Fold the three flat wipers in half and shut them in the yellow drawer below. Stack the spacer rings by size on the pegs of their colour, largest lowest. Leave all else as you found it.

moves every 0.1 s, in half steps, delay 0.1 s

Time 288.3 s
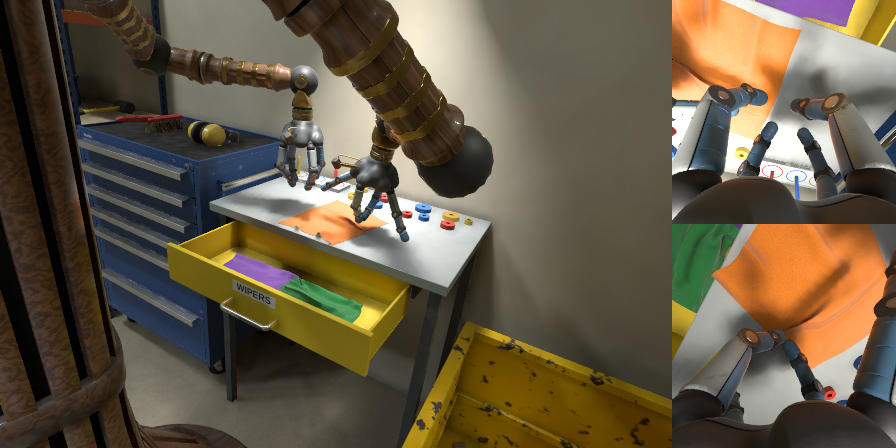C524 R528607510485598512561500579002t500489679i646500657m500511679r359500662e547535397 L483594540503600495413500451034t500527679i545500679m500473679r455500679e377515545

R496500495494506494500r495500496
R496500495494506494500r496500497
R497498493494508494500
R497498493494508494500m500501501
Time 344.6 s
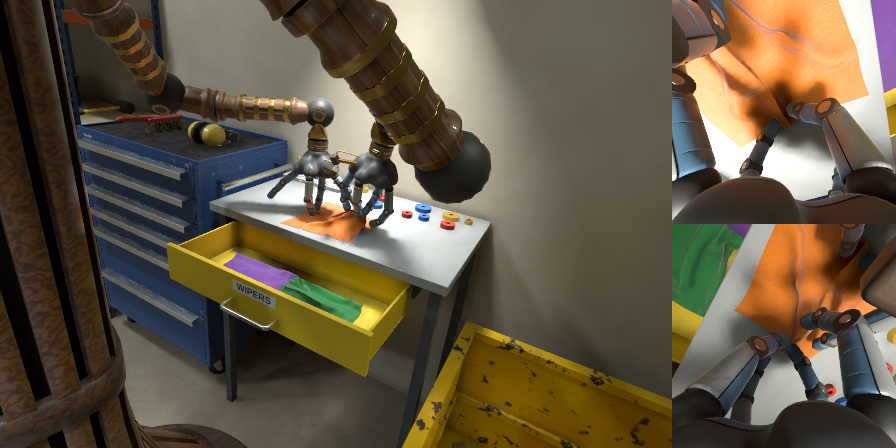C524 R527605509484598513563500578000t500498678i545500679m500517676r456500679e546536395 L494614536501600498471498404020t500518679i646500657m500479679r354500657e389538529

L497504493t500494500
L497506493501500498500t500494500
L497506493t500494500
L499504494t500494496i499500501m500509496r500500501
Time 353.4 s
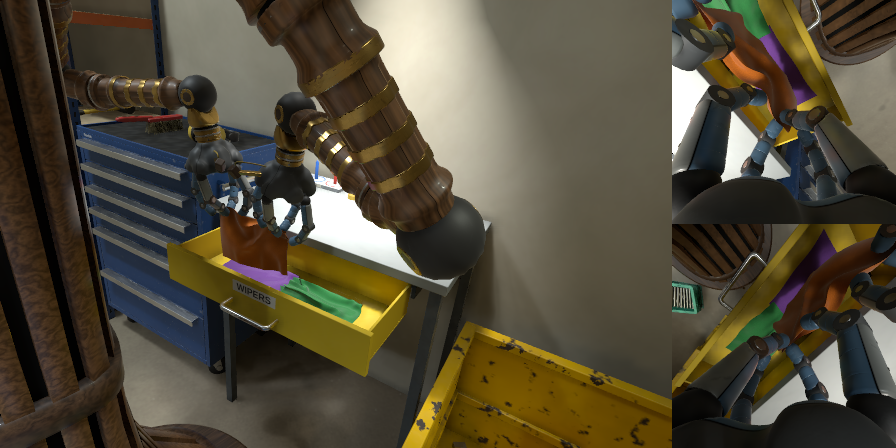C524 R475602463488598517553492584000t500498678i545500679m500517676r456500679e538551365 L439601486519598502465508407000t500505676i545500679m500486676r455500679e326532513

R489542481501500498500 L486542481500500500500
R491530485 L488532485
R495516489 L495518489
R499506494 L499506494
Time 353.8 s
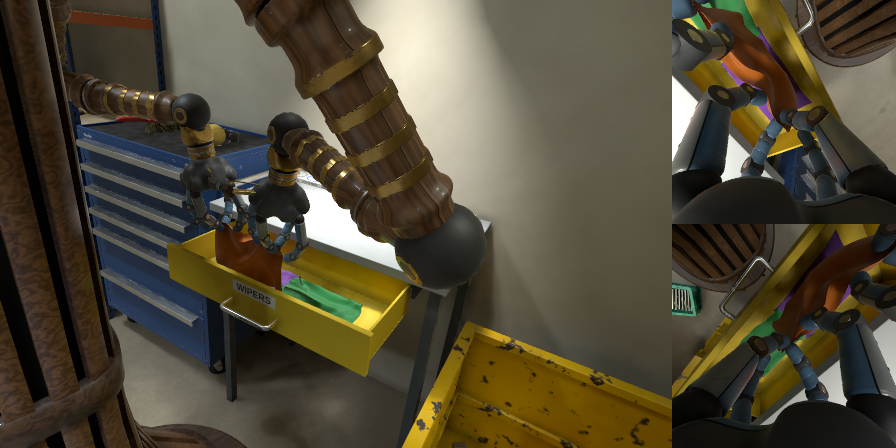C524 R473610460489598517553492584000t500498678i545500679m500517676r456500679e537552361 L437610483519598502465509407000t500505676i545500679m500486676r455500679e325531512

hold
hold
hold
hold
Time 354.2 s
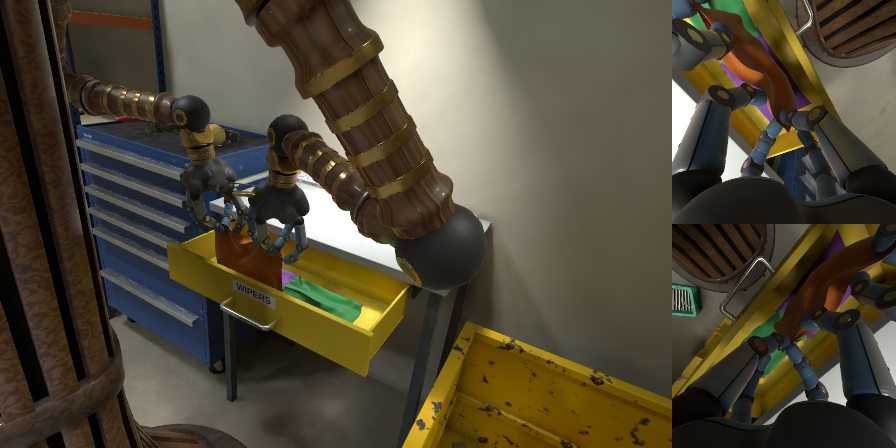C524 R473611460489598517553492584000t500498678i545500679m500517676r456500679e537552360 L437610483519598502465508407000t500505676i545500679m500486676r455500679e325531512

hold
R499500497
hold
hold
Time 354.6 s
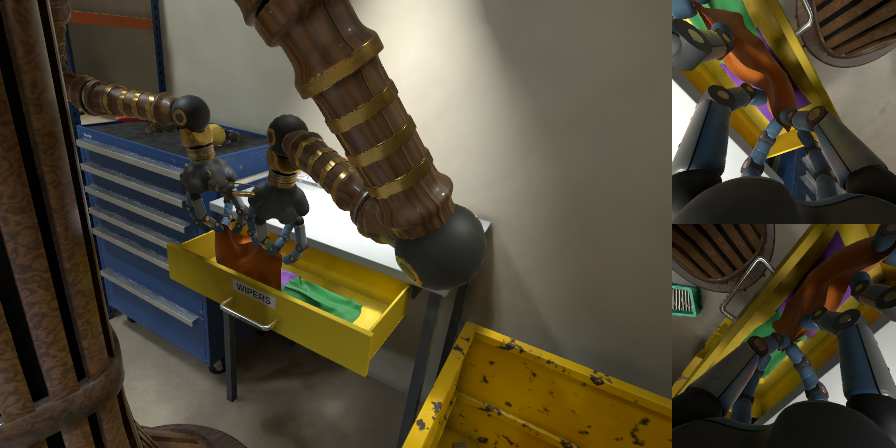C524 R473611460489598517553492584000t500498678i545500679m500517676r456500679e537552360 L437610483519598502465508407000t500505676i545500679m500486676r455500679e325531512

hold
hold
hold
hold
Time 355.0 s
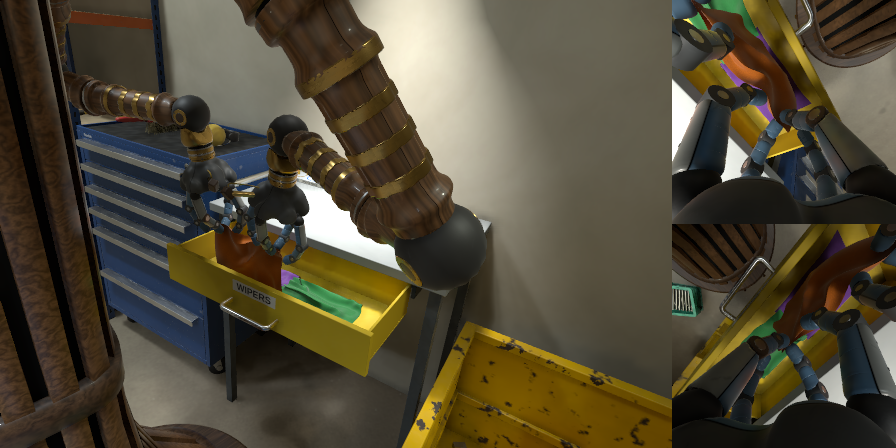C524 R473611460489598517553492584000t500498678i545500679m500517676r456500679e537552360 L437610483519598502465508407000t500505676i545500679m500486676r455500679e325531512

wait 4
L499500497
R502504497 L499506497501502498500
R503510495502500501500 L500512500
R506518494 L500518500502504501500
R508524496 L500524500502504501500
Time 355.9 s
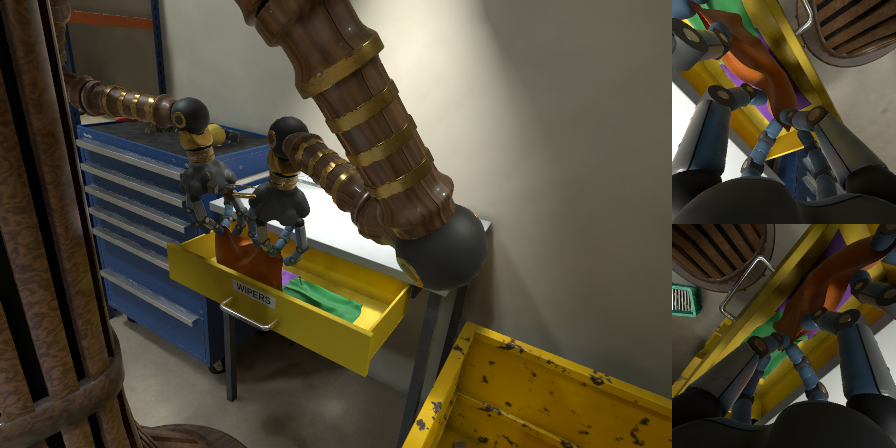C524 R474612460488598517553492584000t500498678i545500679m500517676r456500679e537552360 L437612483520598502464509407000t500505676i545500679m500486676r455500679e324531512

R507526497 L503526502500504500500
R506526502 L505524503
R506524506503500499500 L504524508503500499500
R506522509507500497500 L506522509505500496500
